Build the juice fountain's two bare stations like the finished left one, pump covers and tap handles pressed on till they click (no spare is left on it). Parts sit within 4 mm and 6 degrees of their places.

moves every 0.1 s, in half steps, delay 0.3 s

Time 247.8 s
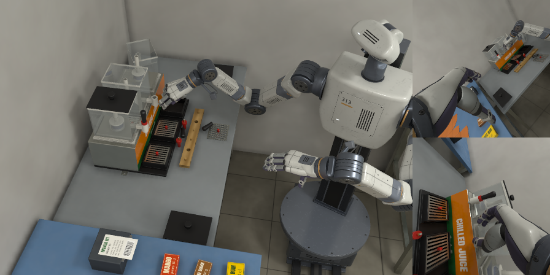C546 R463825602452585520431477431037t515521624i523572626m506573625r490540566l479539559e558843627 L562768466469593519580536452096t515512623i521394624m504394625r487393622l472396602e657782456

R513550494507462488500
R512550492505462487500
R512550492505462487500
R512550492507464486500
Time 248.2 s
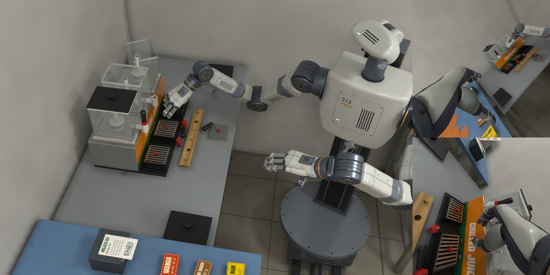C546 R466835600455589512449486415037t515521624i523572626m506573625r490540566l479539559e561843631 L562768466469593519580536452096t515512623i521394624m504394625r487393622l472396602e657782456

R513548494507464488500
R513550494507462486500
R513550494505462487500
R510548493505464487500
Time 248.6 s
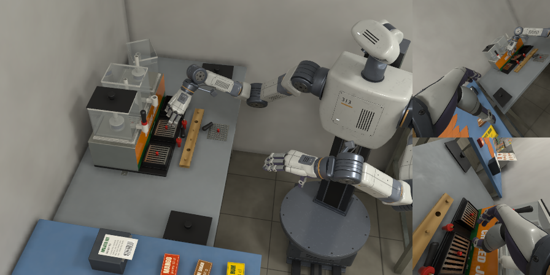C546 R469845598461592505472493404037t515521624i523572626m506573625r490540566l479539559e560840634 L562768466469593519580536452096t515512623i521394624m504394625r487393622l472396602e657782456

R510544493506466488500
R508538494505472491500
R507526497504480494500
R504514498
